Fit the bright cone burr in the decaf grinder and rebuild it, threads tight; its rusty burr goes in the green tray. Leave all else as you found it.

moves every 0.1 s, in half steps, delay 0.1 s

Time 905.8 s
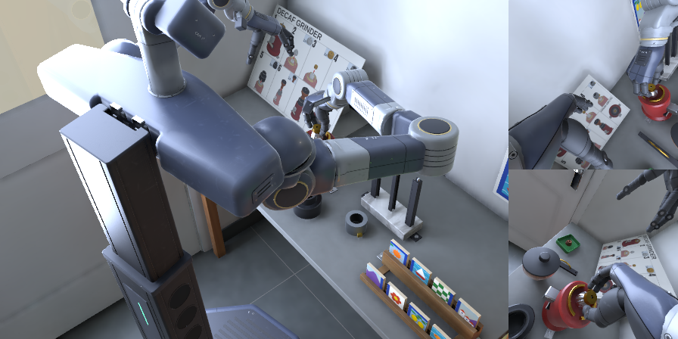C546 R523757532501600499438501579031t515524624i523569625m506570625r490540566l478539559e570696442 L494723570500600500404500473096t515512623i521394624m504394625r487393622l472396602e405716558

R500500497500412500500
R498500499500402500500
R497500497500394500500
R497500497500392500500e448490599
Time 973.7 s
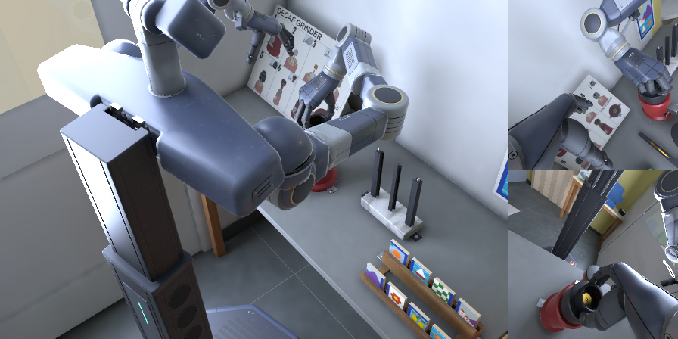C546 R523752532499600499423499436053t516510625i524579626m506578626r490540566l479539560e549695476 L494724570500600500404500473096t515512623i521394624m504394625r487393622l472396602e406717558

Ri500495500m500501500
Rt500501500i500498500m500499500
R503498497t501516498i499492498m500491498r500500498l500500499
R501498498501514498500t502530494i499485497m500485496r500500497l500500497
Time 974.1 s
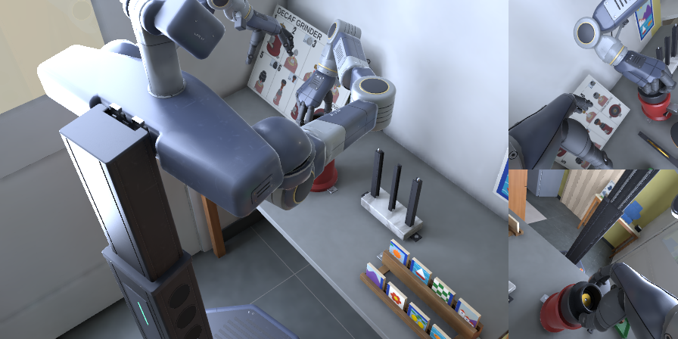C546 R523752532500600500424500435050t515512624i524577625m506577625r490540565l479539559e548694478 L494723570500600500404500473096t515512623i521394624m504394625r487393622l472396602e406717558

R501500498501556498500t503537491i498481496m500482494l501500497
R501500498500594500500i498481496r500500497e563516428
R503498497500608500500t503537490i498478495m499479494r500500497l501501497
R501498496500610500500r500500497e564514402
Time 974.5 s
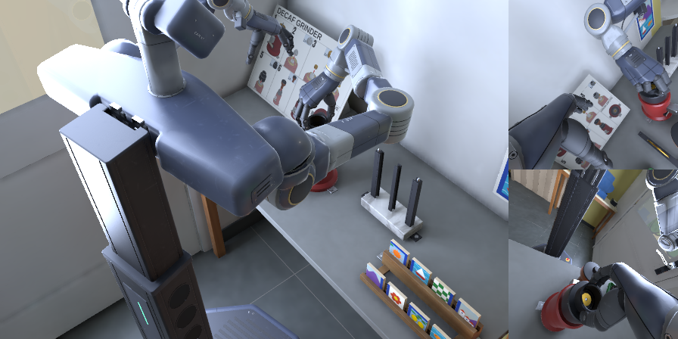C546 R523752532501600499401501486048t515514624i524577625m506577625r490540562l479539556e559697465 L494723570500600500404500473096t515512623i521394624m504394625r487393622l472396602e405717558

R501498496503612500500r500500497l500500498
R503498497503610500500i497479495r500500497l500500498e546496406
R501498496502598501500e532478428
R501498496500588500500e524446448
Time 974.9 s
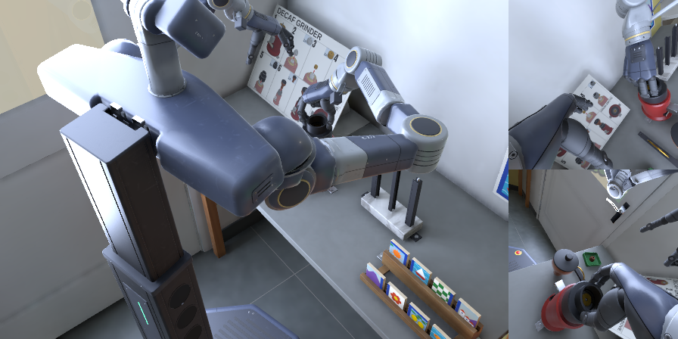C546 R523752532500600499420501560048t514514624i524576625m506576625r491540559l479540553e569696446 L494723570500600500404500473096t515512623i521394624m504394625r487393622l472396602e405717558

R501498496500578500500r499501498l500501499
R501498496501568498500
R499498494501562498500e497428503
R499498494500558500500t505537489r500501499l500501499e489418517
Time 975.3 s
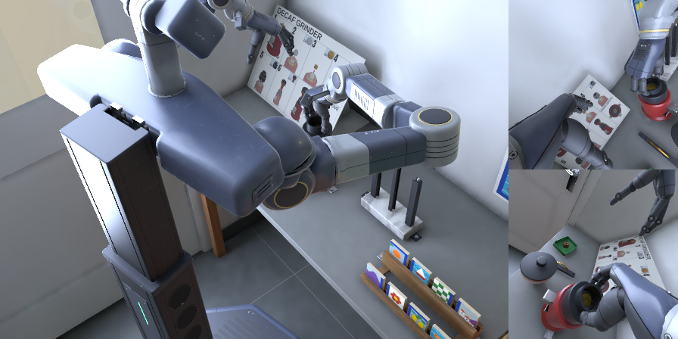C546 R523752532500600499462501592048t514514624i524576625m506576626r490541557l479541552e570682442 L494723570500600500404500473096t515512623i521394624m504394625r487393622l472396602e406717558

R499498494500558500500
R498498493500560500500
R498498493500560500500t505537490r500502499
R498498493498562499500e488508537
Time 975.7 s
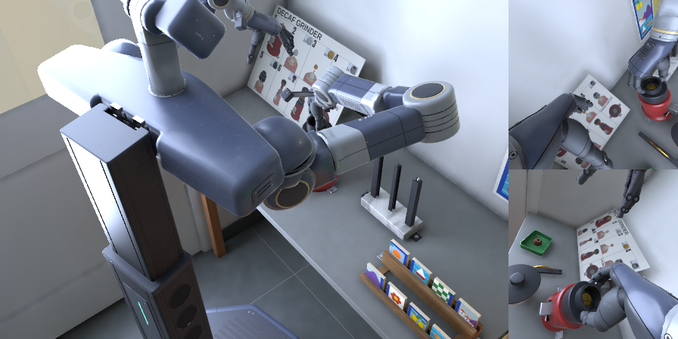C546 R524752532499600500505500600048t515514624i524577625m506577626r490542556l478542551e568674446 L494724570500600500404500473096t515512623i521394624m504394625r487393622l472396602e406717558

R498498493498580499500e479508555
R497498495500598497500
R497498495500606497500e455522590
R497498495500610500500e446520592
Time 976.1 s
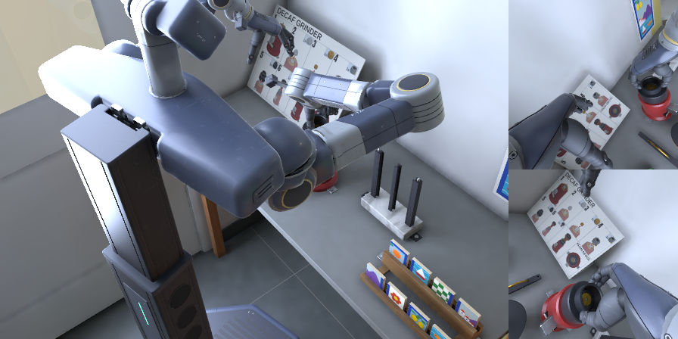C546 R524752532499600500567501575048t516514624i524577626m506576626r490543556l478542551e562678460 L494723570500600500404500473096t515512623i521394624m504394625r487393622l472396602e406717558

R495498496500612500500
R495496496498606499500t503530493i498482496m500483495e438532576
R495496496498572499500t501512499i499493499m500493499
R495496496498530499500t500499500i500501500m500501500
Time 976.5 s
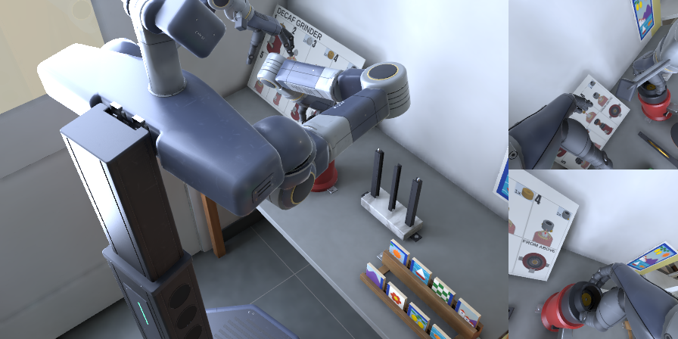C546 R524753532499600501599500513048t516513624i524577626m506577626r490543556l478542551e551683475 L494724570500600500404500473096t515512623i521394624m504394625r487393622l472396602e405717558

R495498496498496499500t500498500i500502500m500502500
R497498497498474499500t500497500i500503500m500503500
R498498499500442500500t500496500i500503500m500503500e529480467
R498500499500414500500t500496500i500505500m500505500r500499502l500499501
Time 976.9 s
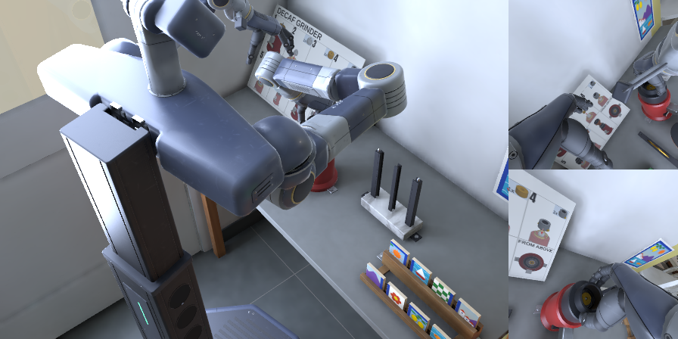C546 R523752532500600500595500532056t516510625i524581626m506581626r490543556l478542551e554681472 L494723570500600500404500473096t515512623i521394624m504394625r487393622l472396602e405717558

R501500496500402500500t500499500i499504500m501504499r500498506l501498505e553474428
R501498496500398500500t499501500i499500500m501501499r500498504l500499504
R501498496500398500500t499502500r500497504l500499503e550482412
R501500496502400501500r500498504l500500502e538480418
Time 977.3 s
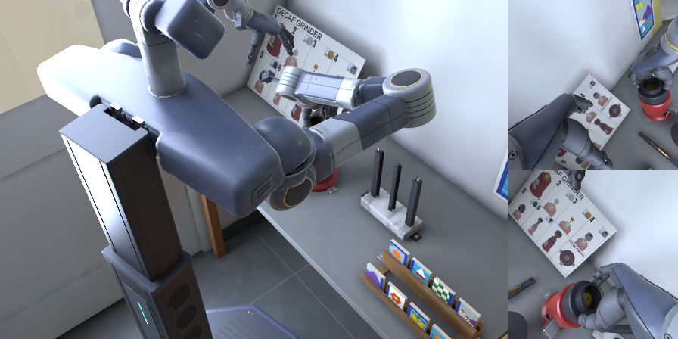C546 R523753532500600499548501588059t515509624i524583626m507584625r490541561l478540555e565677456 L494723570500600500404500473096t515512623i521394624m504394625r487393622l472396602e405717558

R500498497502412501500t500501500m500499500e521468440
R500498497500428500500t500501500l501500502
R500498500499438502500r500501502e506476474
R501500498500442503500l500500502
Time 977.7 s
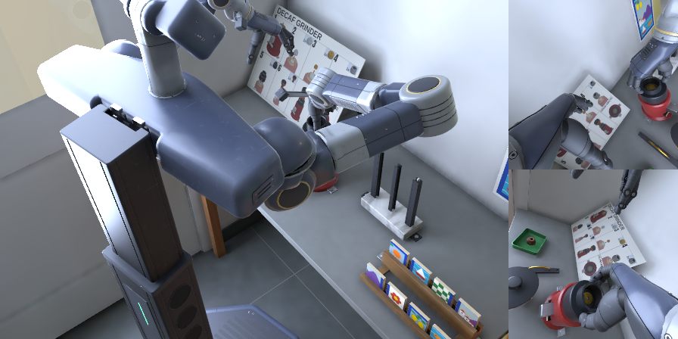C546 R523753531500600498492502600058t515510624i523583626m507583625r490539565l479540558e567671446 L494723570500600500404500473096t515512623i521394624m504394625r487393622l472396602e406717558

R503498500502444501500
R501498498503444500500e518566478
R498498499500442500500l501499501e517602483
R498500499500434500500e505630494
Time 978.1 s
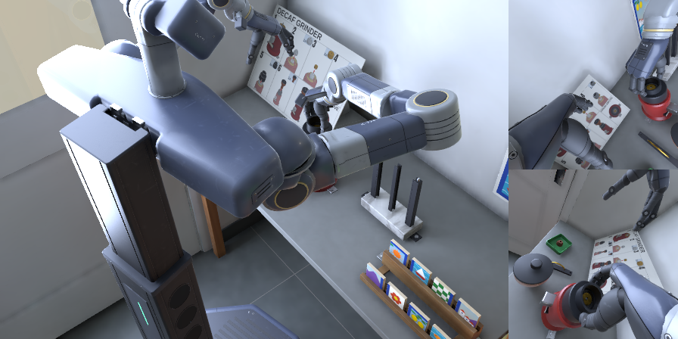C546 R523752532500600499447501585057t515511624i523583626m507583625r490540566l479539559e570683442 L494723570500600500404500473096t515512623i521394624m504394625r487393622l472396602e406717558

R500500497500424500500e490620512
R500500497500414500500
R498500499501406498500
R498500499501400498500
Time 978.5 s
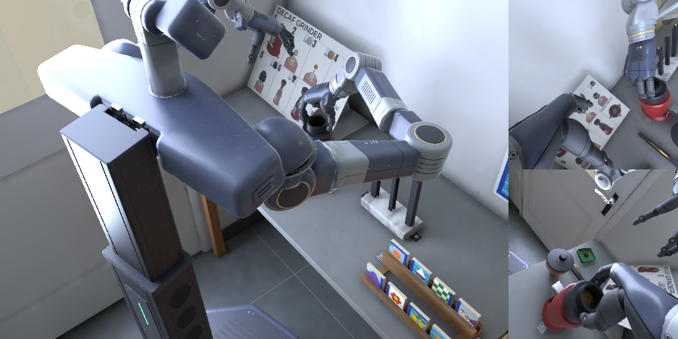C546 R524752532500600500410500543057t515511624i523583626m507583625r490540566l479539560e567701449 L494723570500600500404500473096t515512623i521394624m504394625r487393622l472396602e406717558

R498500499500398500500e455490594
R498498499498396499500t500505500i500495500m500495500
R500498497500396497500
R500498497501416498500i500495500m500495500e443476577
